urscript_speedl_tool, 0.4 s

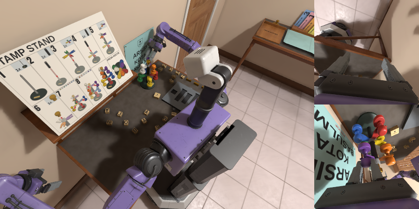R -8 703 897, -43 74 -51, 77 0 -64, 26. L -418 780 134, 16 94 31, -89 0 46, 94. Base. Camera 1673, 6 81 58, 100 -8 0

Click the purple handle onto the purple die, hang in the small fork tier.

speedl(in_tool([0.000, 0.001, 0.003, 0.00, 0.00, 0.00]), a=5) # right
rq_move(255) # right
speedl(in_tool([0.000, 0.000, 0.000, 0.00, 0.00, 0.00]), a=5) # left
rq_move(0) # left
set_base([0.000, 0.000, 0.000])
